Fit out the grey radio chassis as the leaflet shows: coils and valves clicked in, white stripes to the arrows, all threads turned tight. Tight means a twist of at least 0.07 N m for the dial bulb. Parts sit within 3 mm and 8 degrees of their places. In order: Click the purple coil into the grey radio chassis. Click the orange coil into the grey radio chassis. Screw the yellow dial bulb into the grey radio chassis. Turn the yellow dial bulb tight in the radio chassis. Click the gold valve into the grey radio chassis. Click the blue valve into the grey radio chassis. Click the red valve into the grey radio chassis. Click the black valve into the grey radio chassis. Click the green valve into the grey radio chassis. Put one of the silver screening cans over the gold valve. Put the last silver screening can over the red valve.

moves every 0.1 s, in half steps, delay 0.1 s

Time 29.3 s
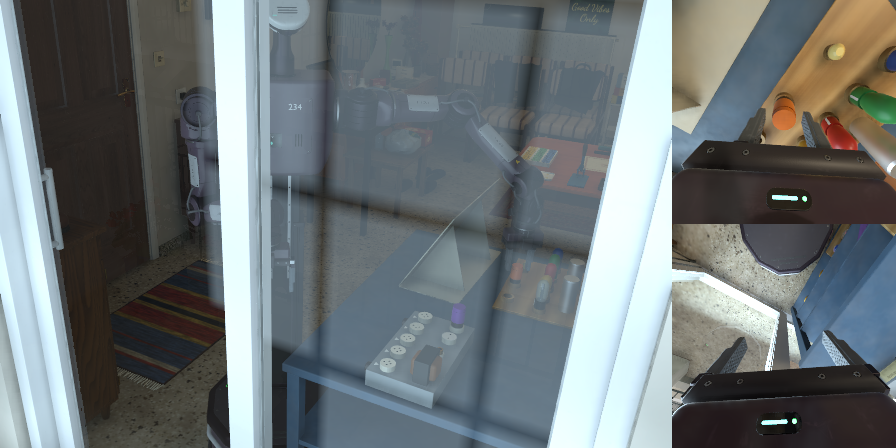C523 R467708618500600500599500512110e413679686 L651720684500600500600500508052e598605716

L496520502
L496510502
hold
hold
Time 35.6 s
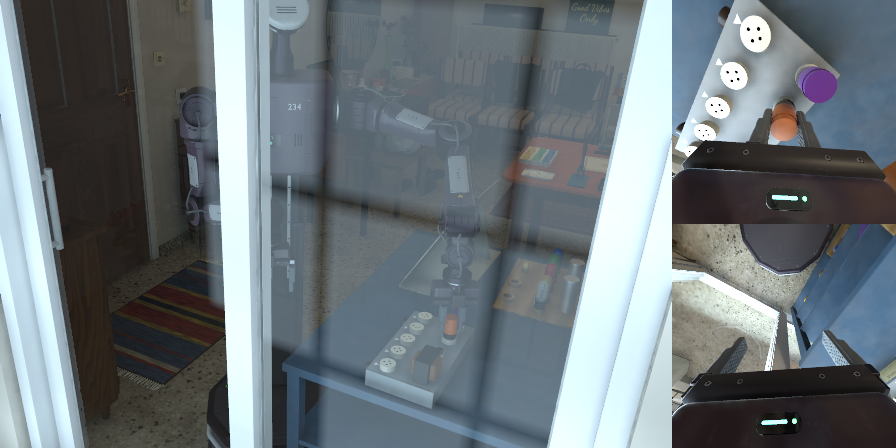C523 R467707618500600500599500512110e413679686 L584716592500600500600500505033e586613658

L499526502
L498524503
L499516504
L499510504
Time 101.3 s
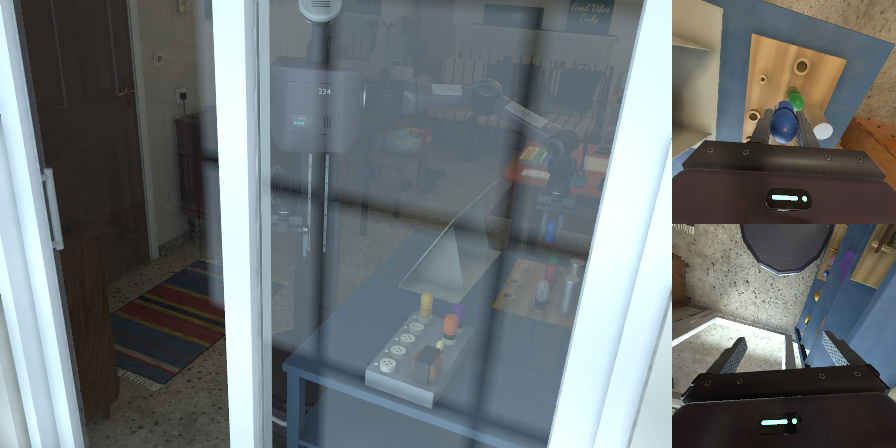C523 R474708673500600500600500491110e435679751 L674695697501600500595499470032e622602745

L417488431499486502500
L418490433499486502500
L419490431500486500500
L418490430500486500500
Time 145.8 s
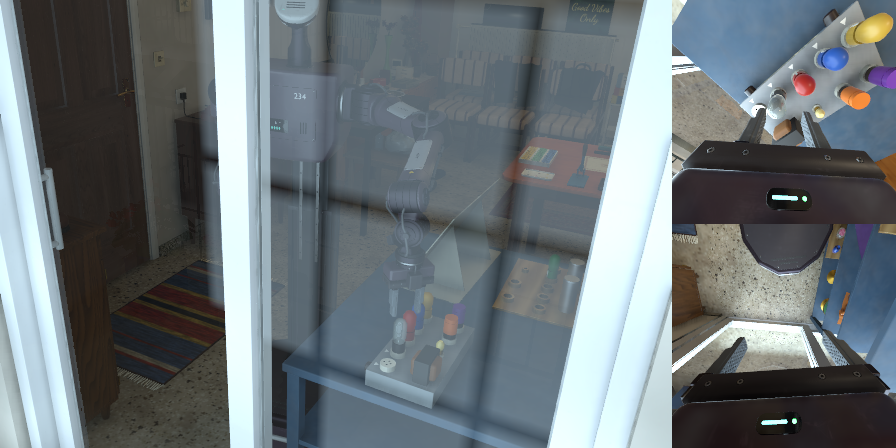C523 R448708661500600501596500472110e425678745 L554697579501600500595499530051e570603648

B451512525
B451512524
B460509520
B474506513
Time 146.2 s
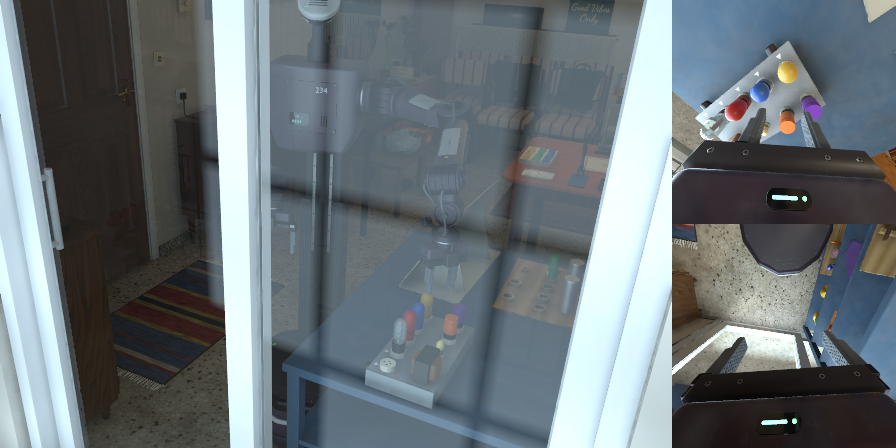C523 R467707680499600500598500479110e435678759 L579695606500600499593501537051e588603673

hold
hold
hold
L500498503
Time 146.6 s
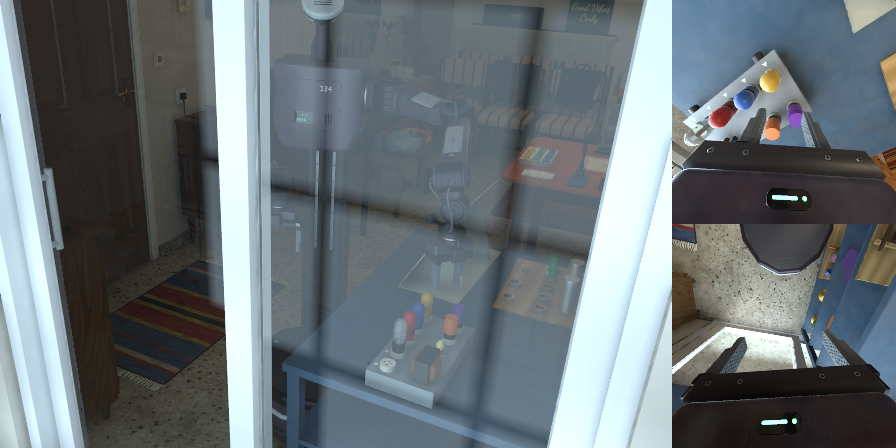C523 R468708681500600500598500480110e439678763 L581696609500600500592500538051e591603680

hold
hold
hold
hold
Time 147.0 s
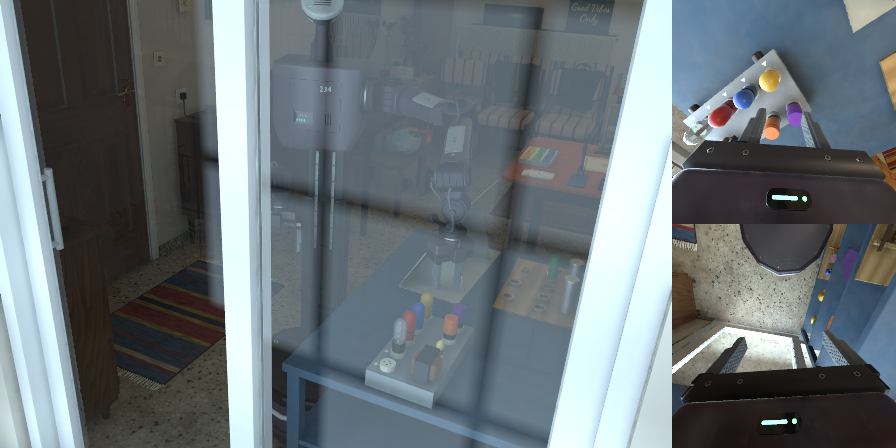C523 R469707682500600500598500480110e438678763 L582696610500600499592500538051e592603681

hold
hold
L518496516500498500500
L538496533500494500500
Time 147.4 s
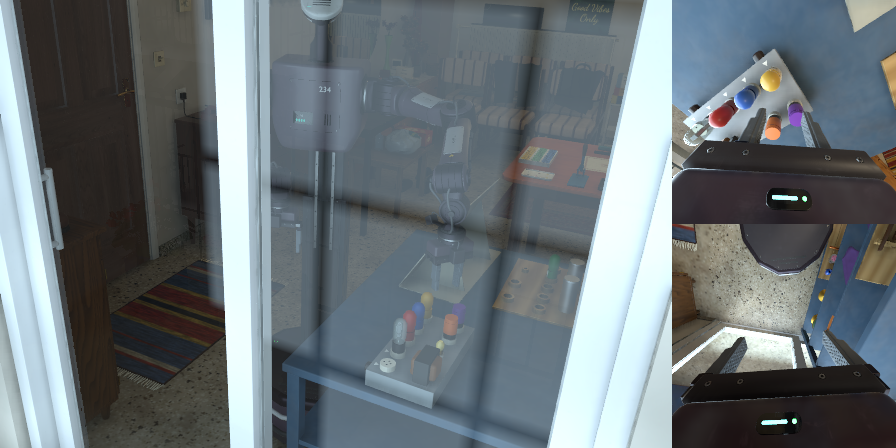C523 R469708681500600500598500480110e438678763 L581696610500600500592500538051e592603680

L559496544500490500500
L575496554500490500500
L581496559500488500500
L582496560500488500500
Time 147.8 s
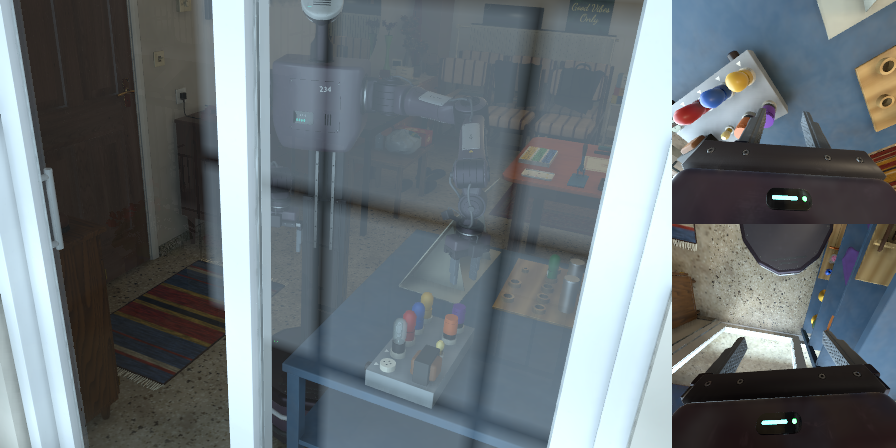C523 R469708682500600500598500480110e438678763 L597696620500600500589500545051e602603688

L581496562500488500500
L582496564500488500500
L582498567500488500500
L581498569500486500500
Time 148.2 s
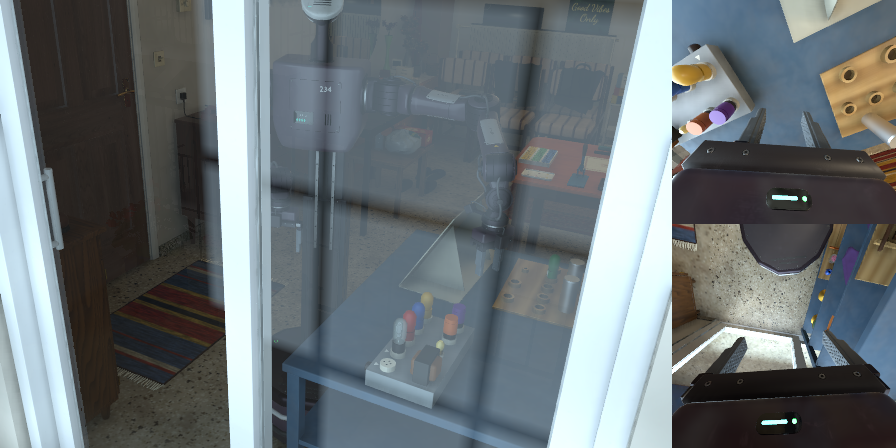C523 R469708681500600500598500480110e438678763 L615695633500600500585500553051e613603702

L579496570500486500500
L577496571500488500500
L575496572498488499500
L574498574498488499500
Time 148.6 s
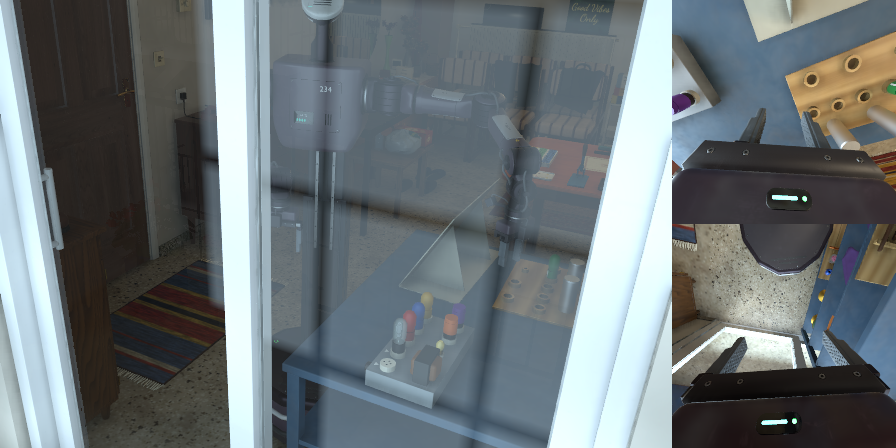C523 R469708682500600500598500480110e439678763 L633695648500600499579501561051e620604716

L573498575501488498500
L573496575503488500500
L573496575500486500500
L572498577500486500500e504508537
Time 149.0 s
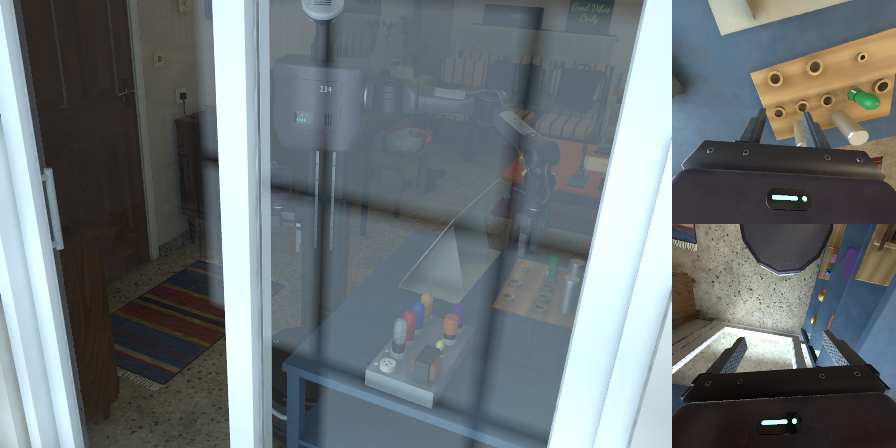C523 R469708682500600500598500480110e439678763 L650695664500600500573500568051e623605728

L572498577500488500500e504508531
L571496574500488500500
L573496575501488498500
L570498573501488498500
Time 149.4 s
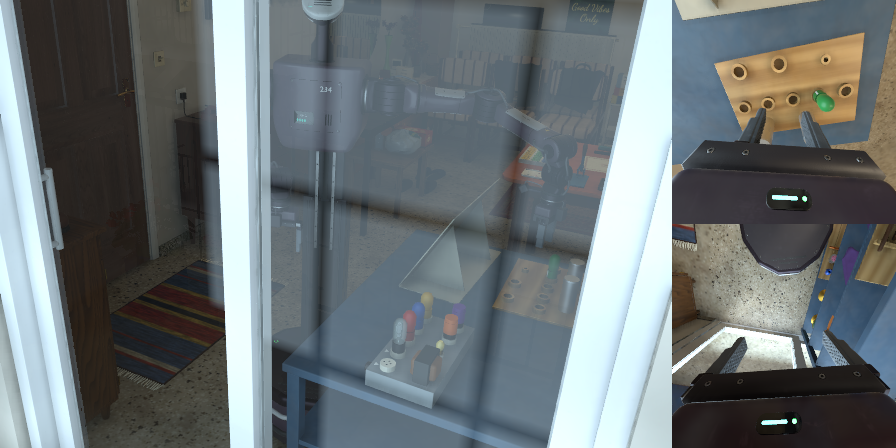C523 R469707682500600500598500480110e439679763 L667695680500600500566500575051e624606736

L560506563500490500500
L547516550498494499500
L531530535
L519542525
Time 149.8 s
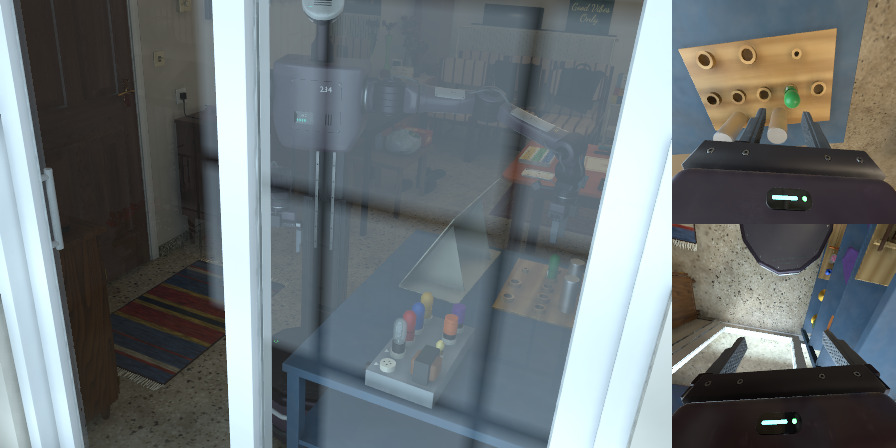C523 R469708682500600500598500480110e439679763 L680698692500600499561501579051e624605737

L509542512
L502534504
L498518503
L495504503
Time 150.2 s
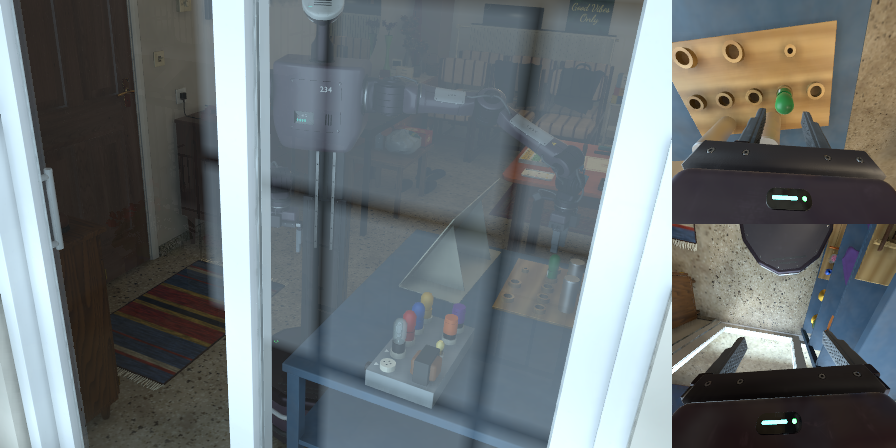C523 R469708681500600500598500480110e439679763 L682707694500600500561500579051e624606732

L496498505
hold
hold
L497498500
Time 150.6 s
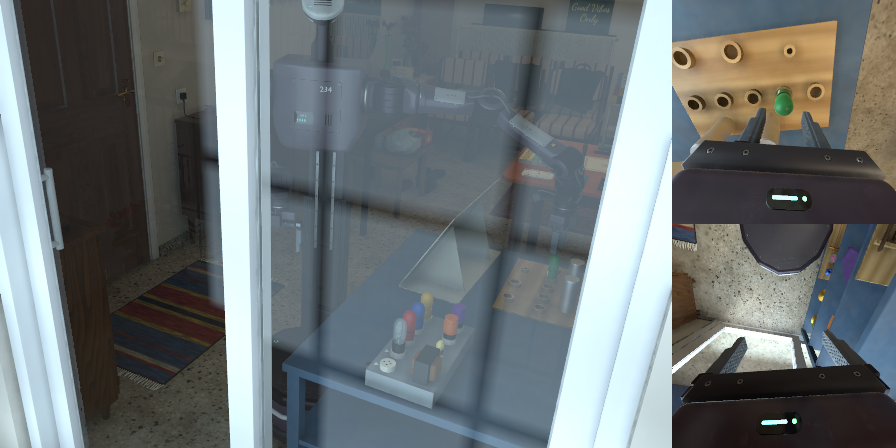C523 R469707682500600500598500480110e439679763 L682707694500600499561500579051e624606732

hold
hold
L498514503
L498534503
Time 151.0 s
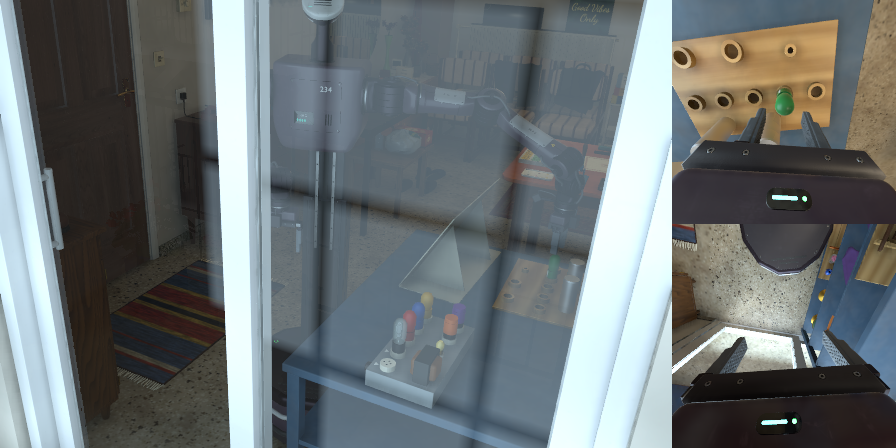C523 R469708681500600500598500480110e439679763 L682708694500600499561500579051e624606732

L497544500
L499548502
L498548503500500500500
L496542505
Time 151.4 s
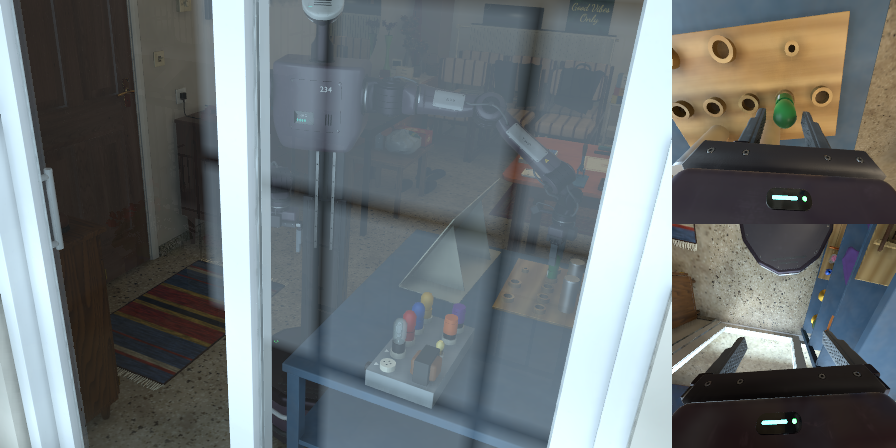C523 R469708681500600500598500480110e439679763 L682719694500600500561500579051e623607726

L496530502
L496520502e494520485
L496510502e498516493
hold
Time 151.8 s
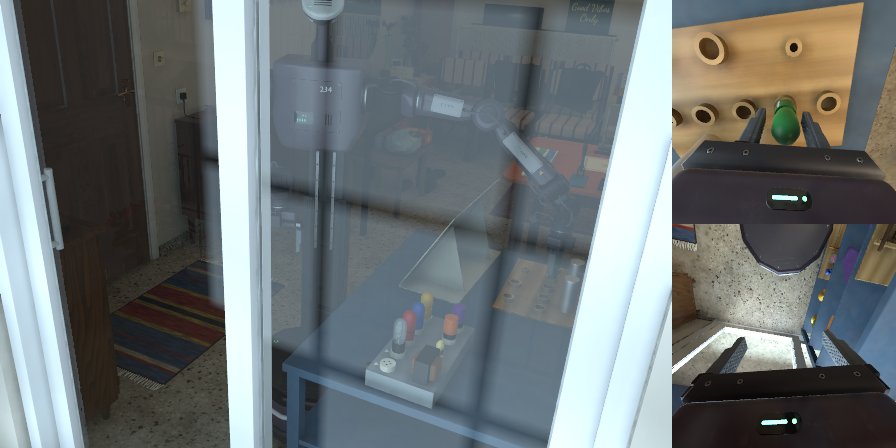C523 R469707681500600500598500480110e439678763 L682726694500600500561500579051e621610722

L498496503500500500500
L498496503500500500460
L497496500500500500460
L497496500500500500460
L498496503
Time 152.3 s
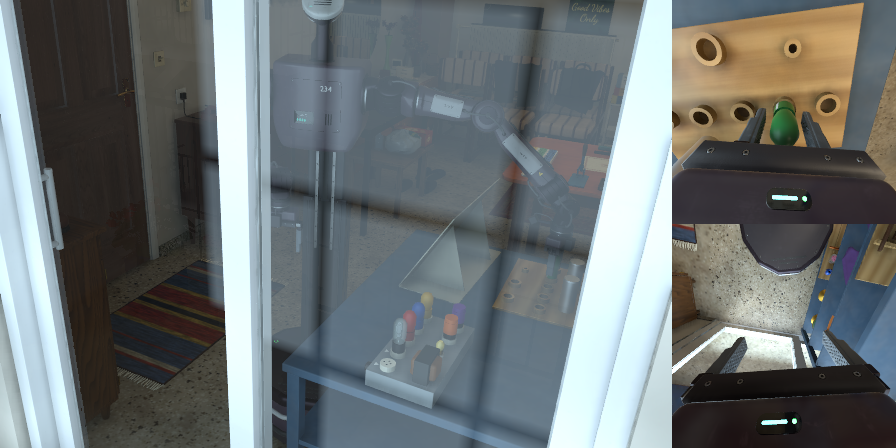C523 R469708682500600500598500480110e439678763 L682726694500600500561500579051e621611721

L498496503500500500460
L498496503500500500466
hold
hold
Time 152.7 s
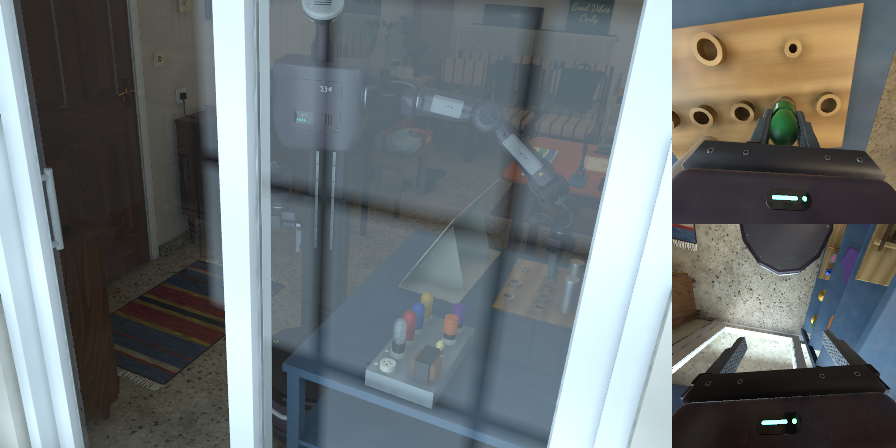C523 R469708681500600500598500480110e439678763 L682726694500600500561500579032e621611721

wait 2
L499476502
L499454502
L494436501498500499500
L492428501
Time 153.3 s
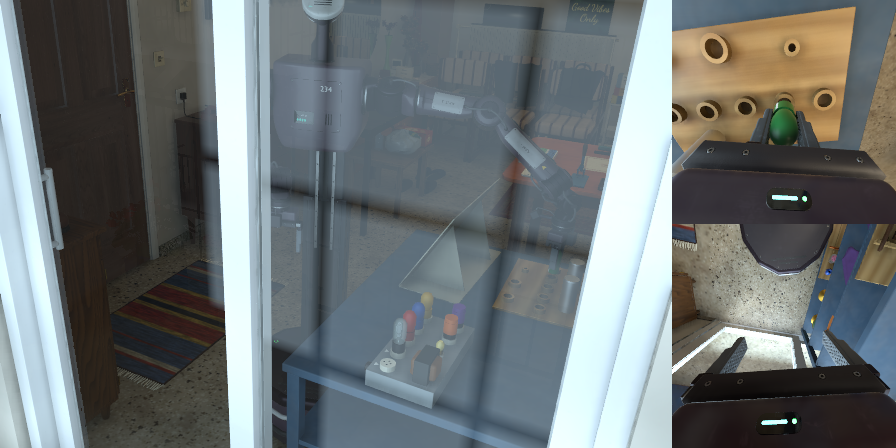C523 R469708681500600500598500480110e439678763 L682720694500600500561500579032e622609724

L488424499
L485424493502498501500
L481424485
L476428481502496501500
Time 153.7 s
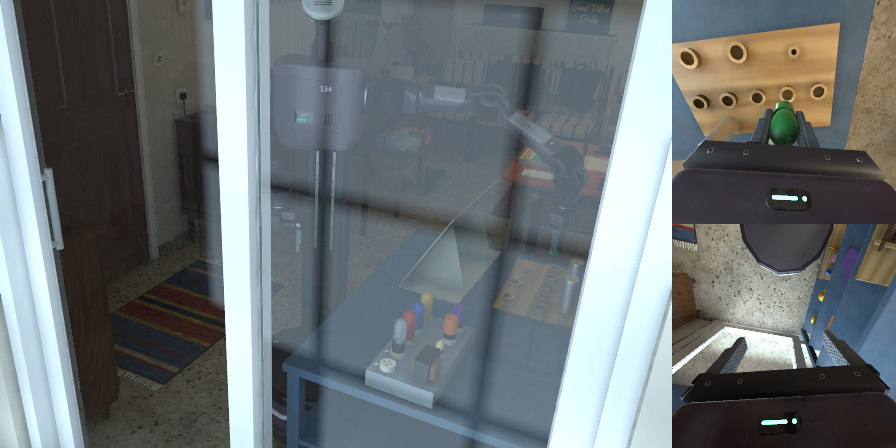C523 R469708682500600500598500480110e439678763 L680703692501600500560500580032e624604733

L475444483
L478464485500498500500
L488484493
hold
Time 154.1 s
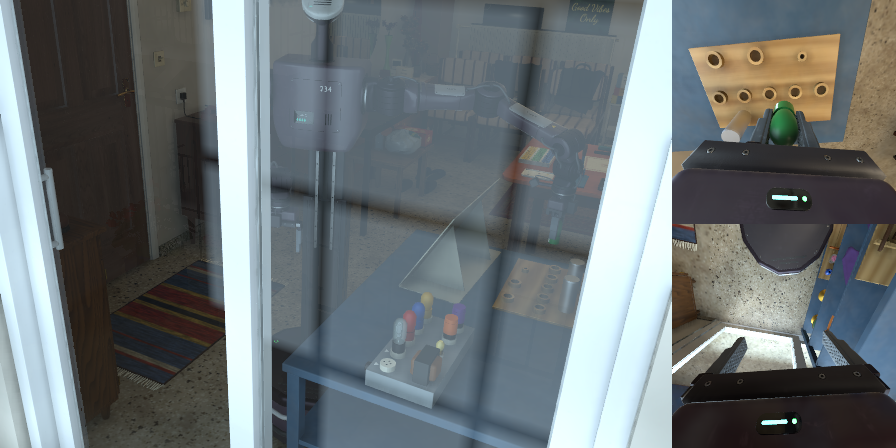C523 R469708681500600500598500480110e439678763 L676693688500600500559499581032e624602737

hold
hold
B500500499
B502497491
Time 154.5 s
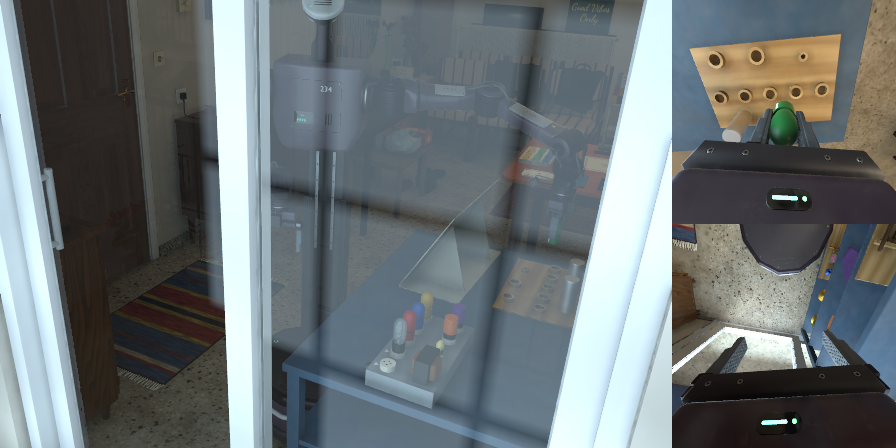C523 R469708681500600500598500480110e439678763 L676693688500600500559500581032e624601737

B506491476
B510484460
L490492497 B513479446
B515475437
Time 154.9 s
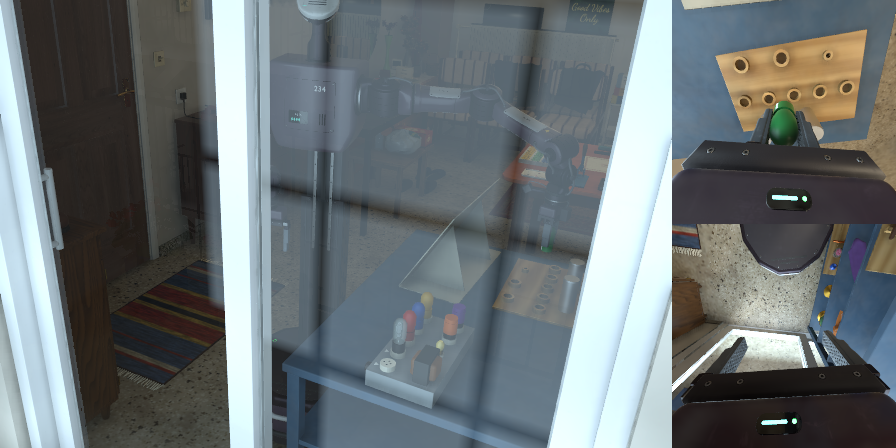C523 R456707683499600500596501472110e434678766 L663694671500600500566500575032e618601727

B515474434
B514475436
B513477441
B511481451
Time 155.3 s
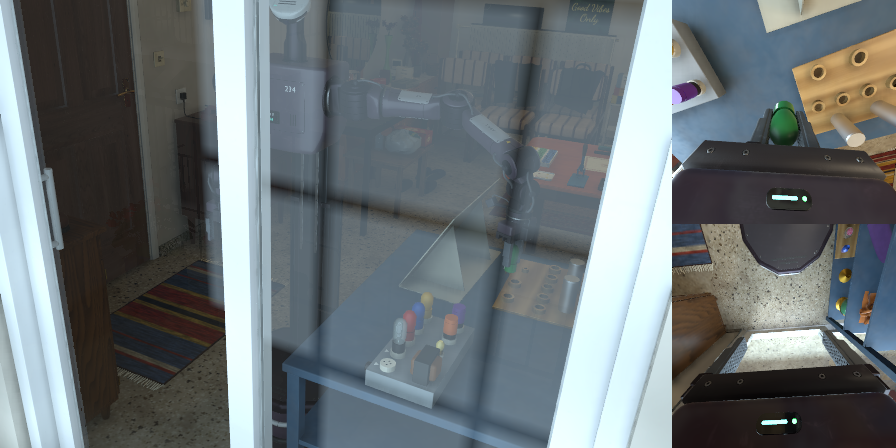C523 R426708689500600500588500453110e422678775 L626693636501600500580499561032e594601701

B508487466
B504494482
B502501490
B503508483
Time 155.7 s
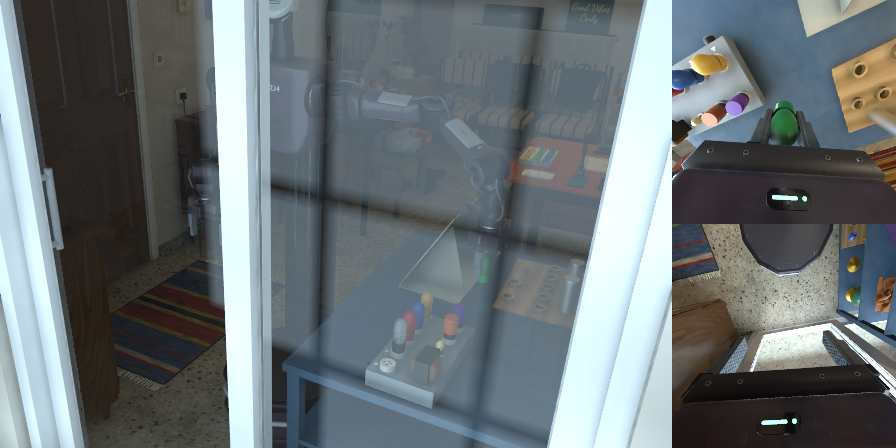C523 R414708694500600500584500445110e416678781 L608693623501600500585499553032e579602688

B506515467
B509520451
B511524441
B513526435
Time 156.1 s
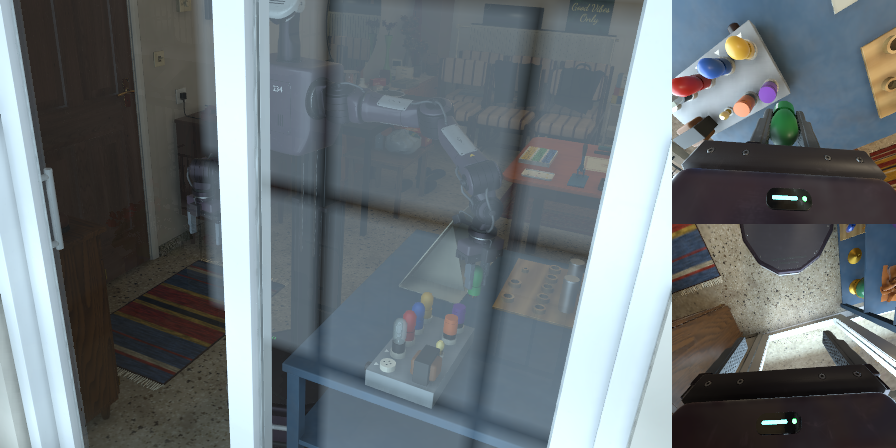C523 R411707695500600500577500436110e421678780 L596693602500600500590500543032e575602673

B513526435
B511524440
B509520451
B506515464
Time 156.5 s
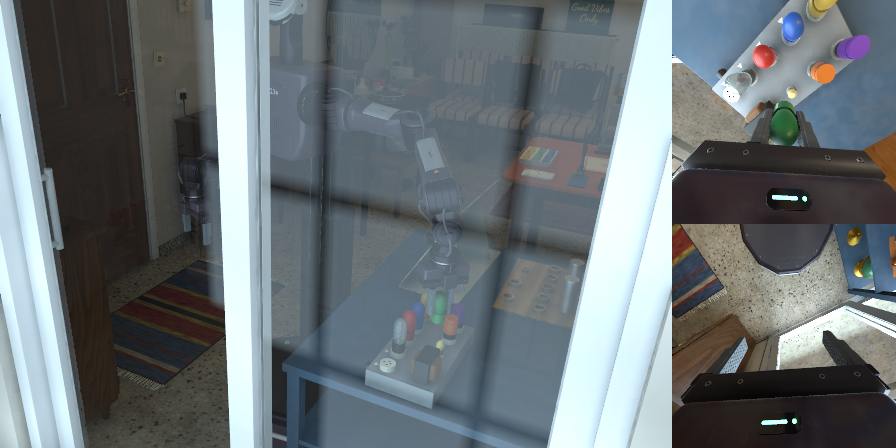C523 R404708697500600500563500423110e432678780 L569694571501600500597499525032e561602644

B503508480
hold
hold
hold
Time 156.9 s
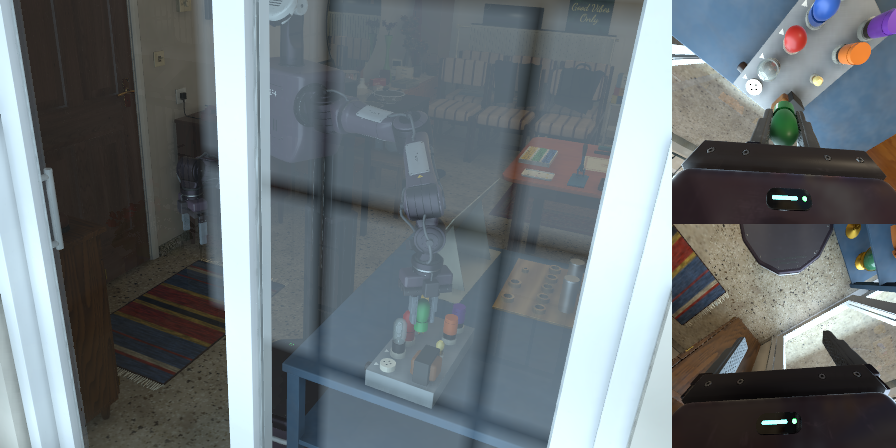C523 R403708698500600500559500420110e435678779 L560693564501600500598499520032e555601635

hold
hold
hold
hold
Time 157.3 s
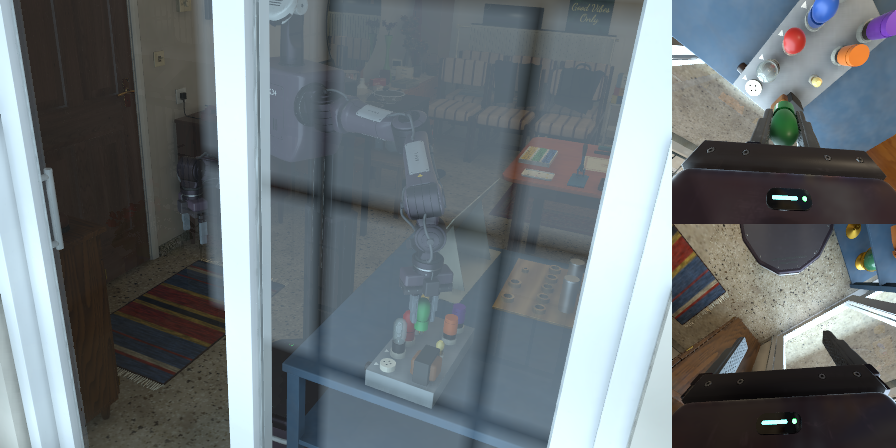C523 R403708698500600500559500420110e435678779 L561693564500600500598500520032e555602635

hold
hold
hold
L484502500500498500500
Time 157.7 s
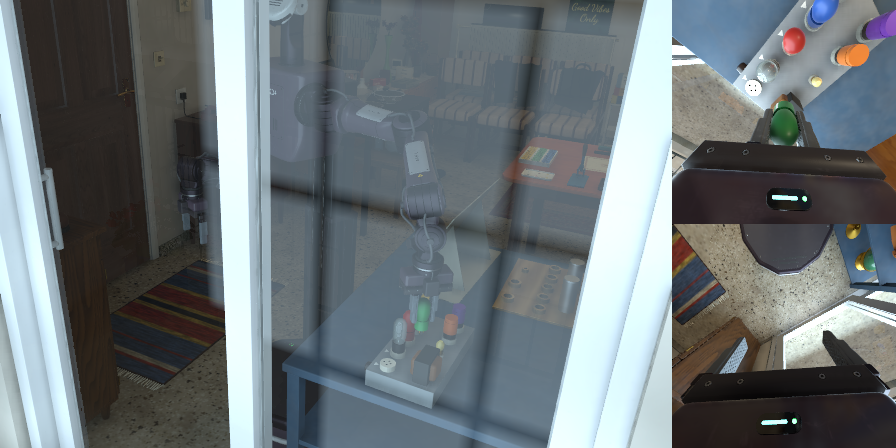C523 R403707698500600500559500420110e435678779 L561693564500600500598500520032e555601635

L464510497500496500500
L445516495500496500500
L437522496500494500500
L444530497500494500500
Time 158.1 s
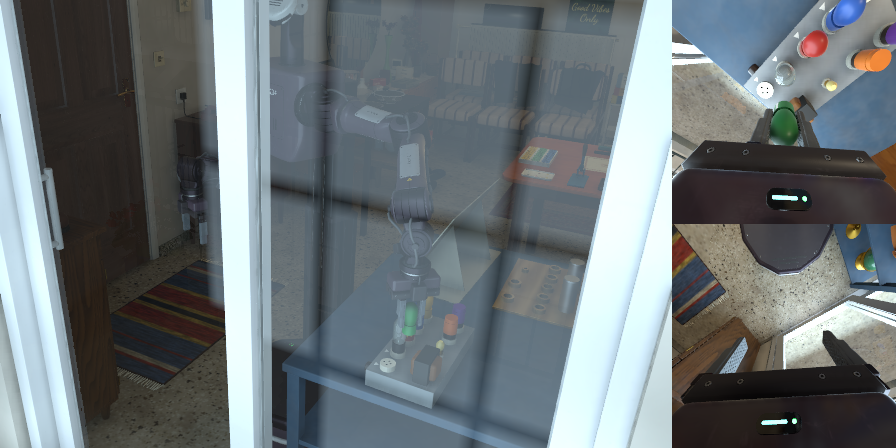C523 R403708698500600500559500420110e435678779 L552696563500600500597500523032e553602634

L458536498
L474542500499498502500
L486544502
L493536502
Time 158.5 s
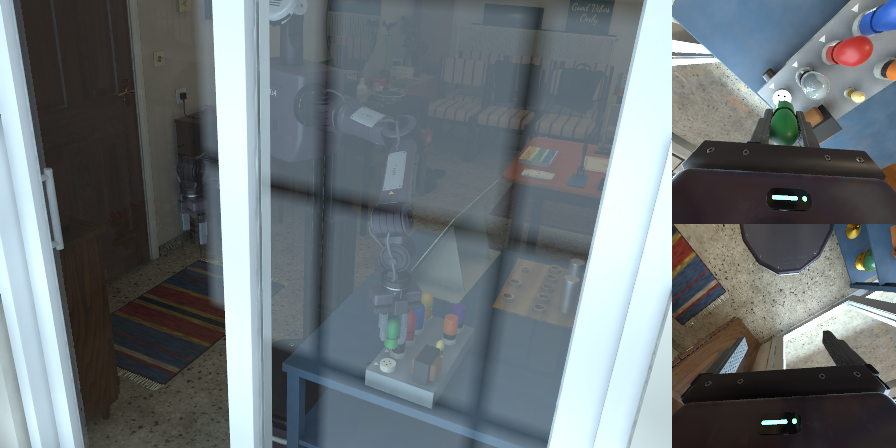C523 R403708698500600500559500420110e435678779 L543705562500600500597500526032e549604630

L498526503
L499514504
hold
L500498503
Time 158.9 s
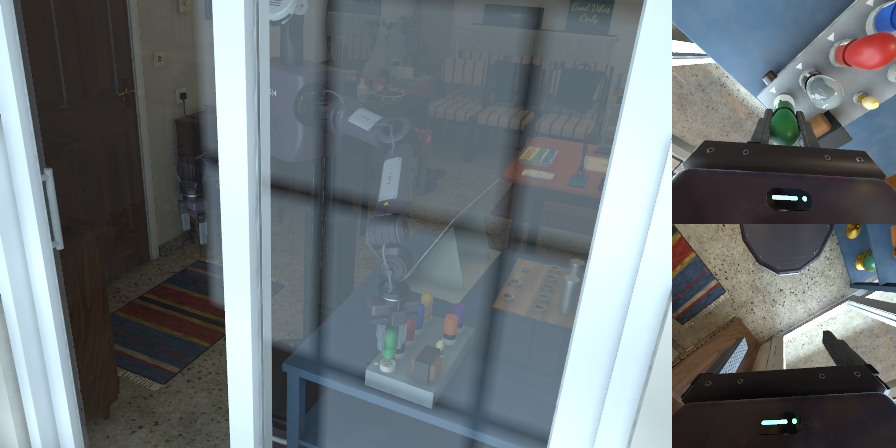C523 R403708698500600500559500420110e435678779 L543711562500600500597500526032e547605628

hold
hold
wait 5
L502506504500498500500
L502514504500496500500
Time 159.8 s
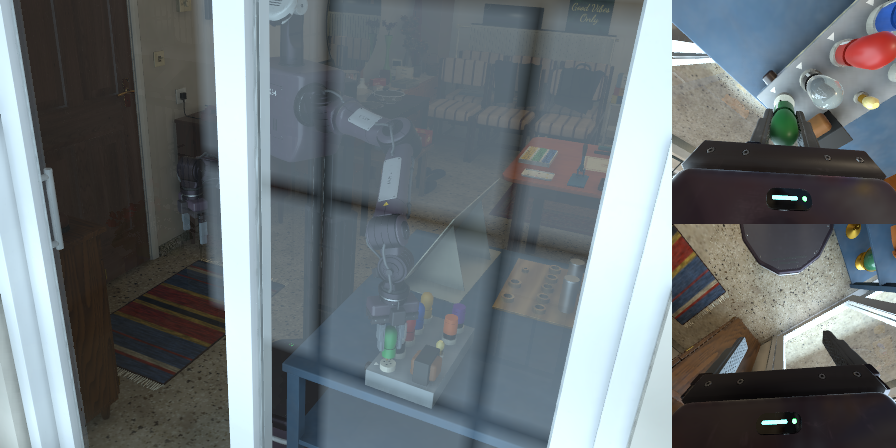C523 R403708698500600500559500420110e435678779 L543711562500600500597500526032e547605628

L500516503
L500516503
L500518503
L501518506
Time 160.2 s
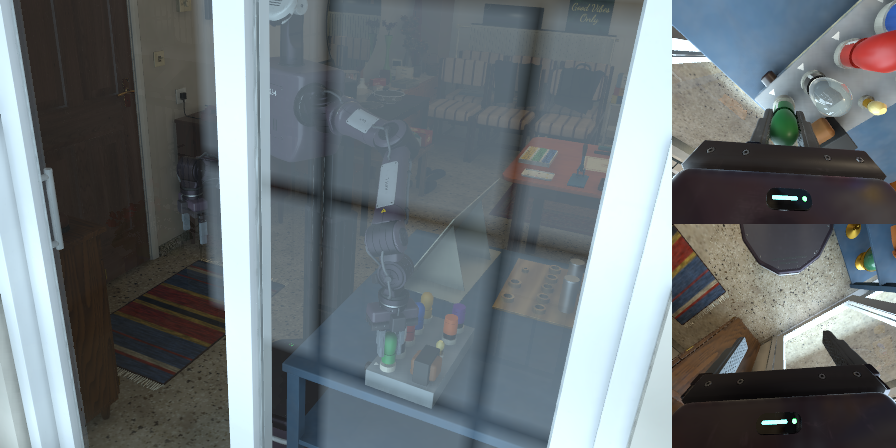C523 R403708698500600500559500420110e435678779 L543715562500600500596500527032e545606627

L501518506
L502524504
L502526504
hold
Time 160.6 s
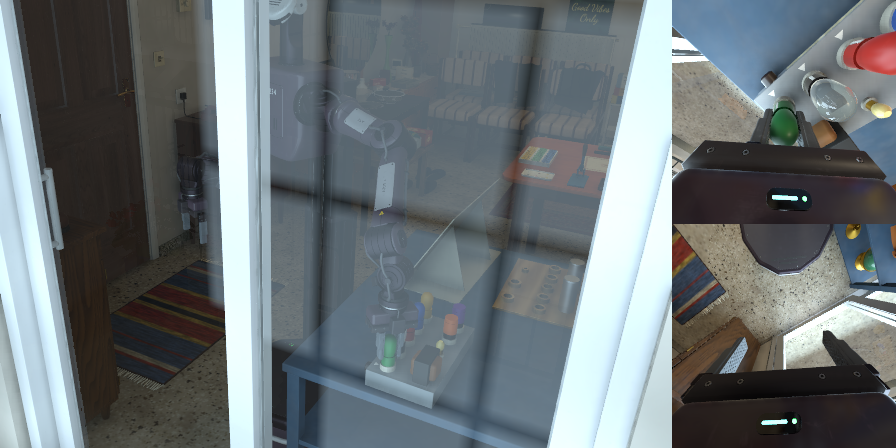C523 R402708699500600500559500420110e435678779 L543717562500600499596501528032e543607626

L500516503
L502510504
hold
L502508504
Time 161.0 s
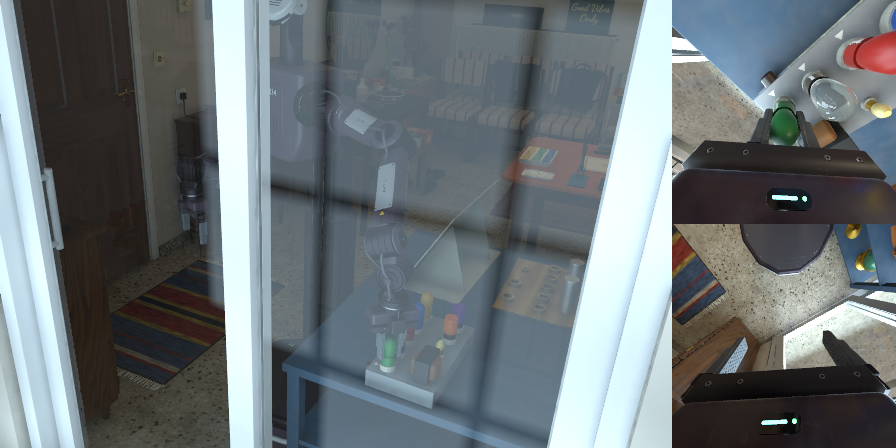C523 R402708698500600500559500420110e435678779 L543717562500600500596500528032e544607626

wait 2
L502504504
L502498504
L502496504
L502494504
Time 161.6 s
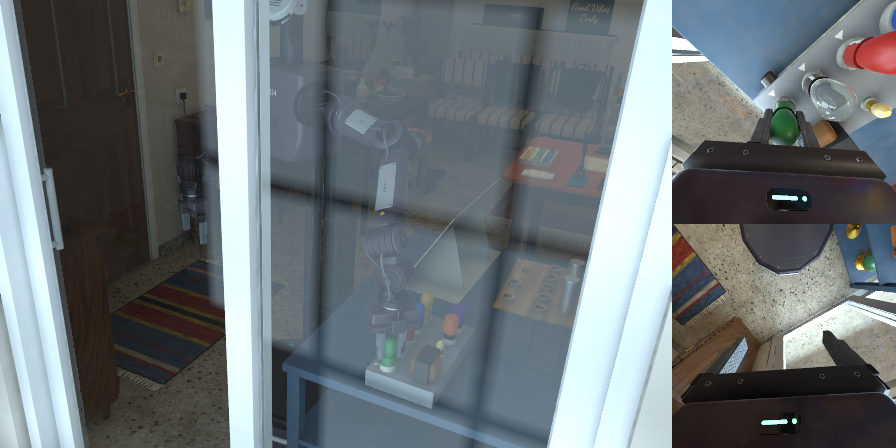C523 R403708698500600500559500420110e435678779 L543717562500600500596500528032e544607627

hold
hold
hold
L500500503
L502506504501500498512
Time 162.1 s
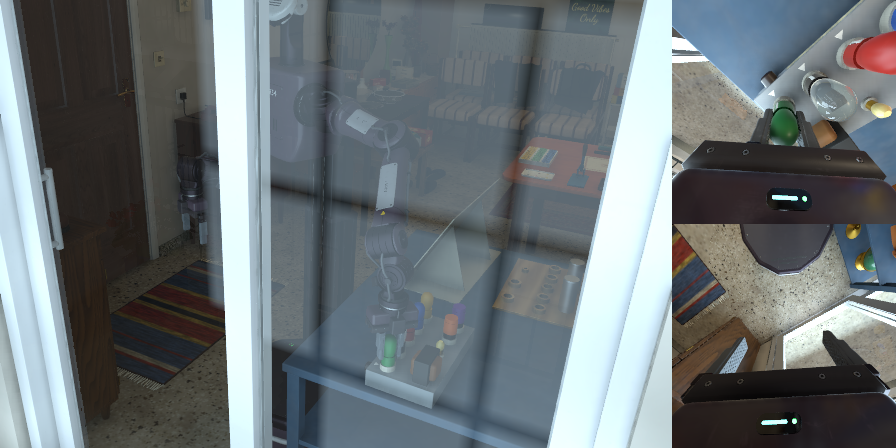C523 R403707698500600500559500420110e435678779 L543717562500600500596500528032e545606627

L502508504
hold
hold
hold
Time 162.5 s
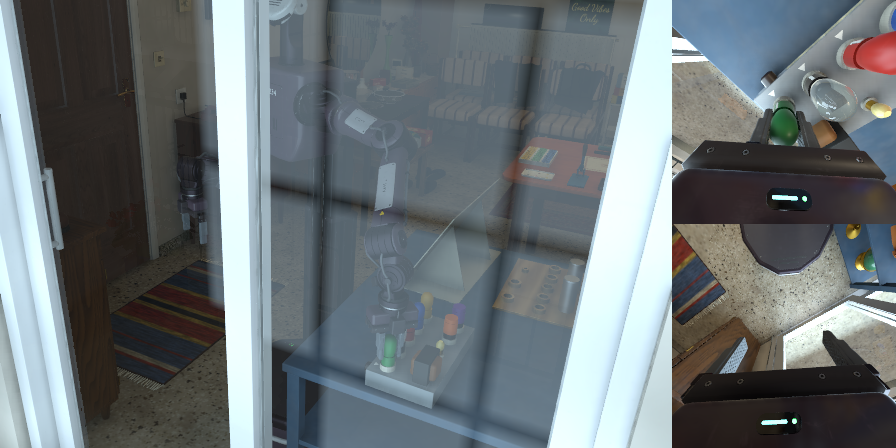C523 R402708699500600500559500420110e435678779 L543717562500600500596500528032e544607626

hold
L498494506
hold
hold
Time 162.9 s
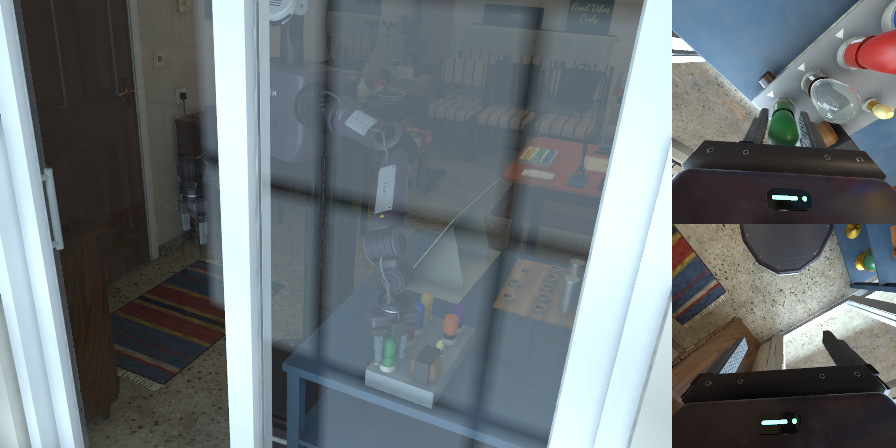C523 R403707698500600500559500420110e435678779 L543718562500600500596500528044e544607626

hold
hold
hold
hold
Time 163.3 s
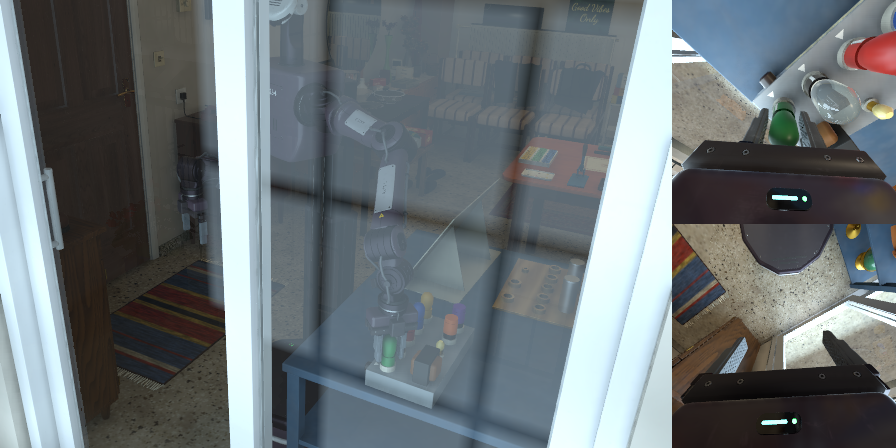C523 R403708698500600500559500420110e435678779 L543718562500600500596499528044e543607626

L499478504
L500456503
L500438503
L500430503
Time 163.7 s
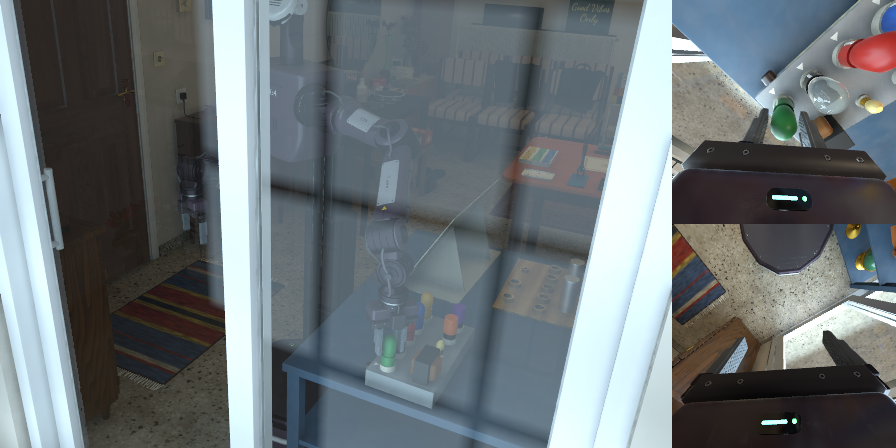C523 R403708698500600500559500420110e435678779 L543712562501600500596499528044e546606628

L503426502
L505426504
L512426504500502500500
L519428505
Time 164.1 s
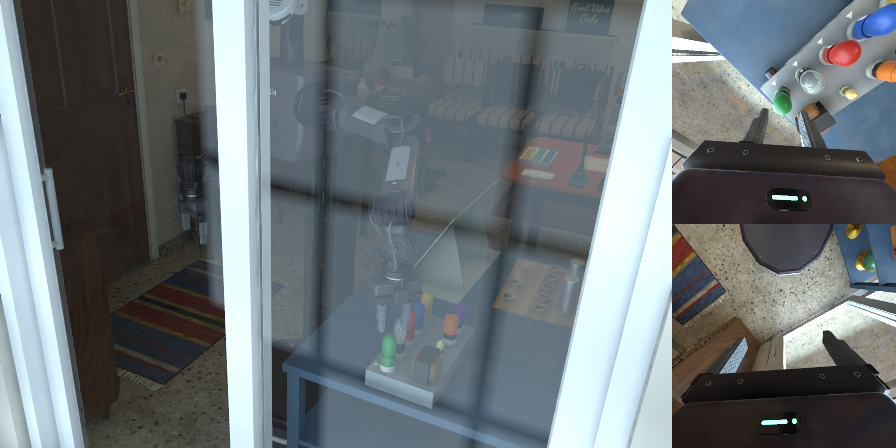C523 R403708698500600500559500420110e435678779 L544696562500600500596500527044e551603631

L539434505500508500500
L556438506500516500518
L556446506500514500500e502484504
Re498496499 L543452506500510500500e494472498
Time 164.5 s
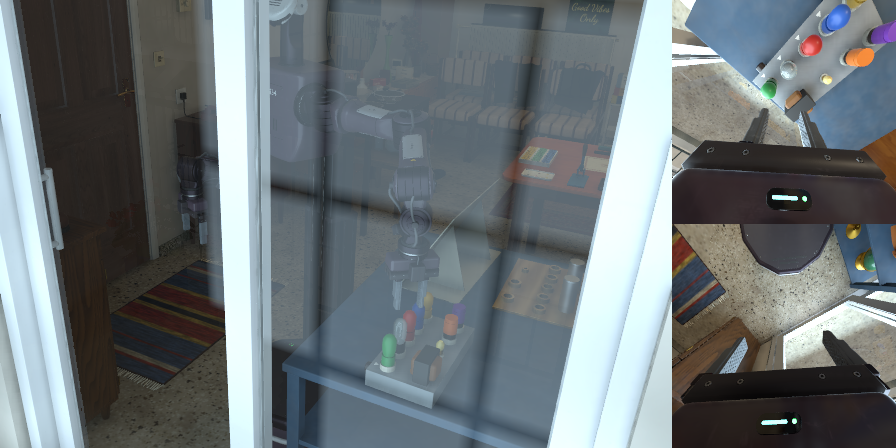C523 R403708698500600500559500420110e435678779 L552683562500600500598500521044e555600635

L532452505500508500500e491466495
L522448505e490458497
L512444504e488456499
L506442505e485458496
